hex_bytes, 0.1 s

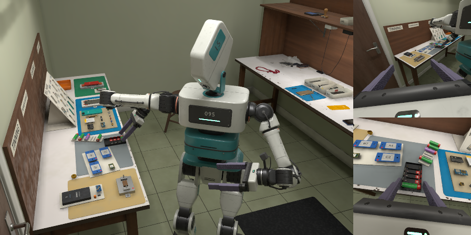R -337 1001 1653, -66 72 -21, -30 0 95, 76. L 151 800 1010, -92 22 32, 34 3 94, 128. Base. Camera 1035, 0 47 88, 100 1 0

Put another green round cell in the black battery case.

86580A7C67F57C78F6601800800800800800800000800800800
